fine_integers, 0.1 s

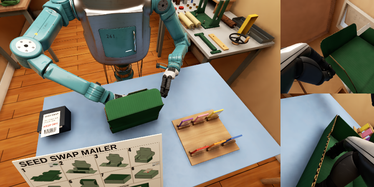R 476 -23 16, 1 1 -100, -2 100 1, 85, tips 15 -4 125, 21 95 126, 4 98 125. L 521 165 167, 73 -38 -57, -50 27 -82, 0, tips 13 -49 122, 22 -50 125, 4 -48 124. Base. Camera 844 7 667, -56 9 -82, 16 99 0
47631,-2299,1620,-349,31329,158,8494,1540,-369,12461,2070,9490,12595,375,9760,12459,52149,16492,16718,-12472,20813,-10836,0,1331,-4860,12206,2151,-5006,12535,354,-4800,12417,0,0,0

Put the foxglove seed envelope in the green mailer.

47429,-2622,507,-375,31429,-17,6998,1540,31,12461,2073,9439,12632,374,9616,12559,52259,16491,16635,-12484,20823,-10829,10,1758,-6651,11311,1925,-3427,11805,441,-4274,12161,8,-3,2
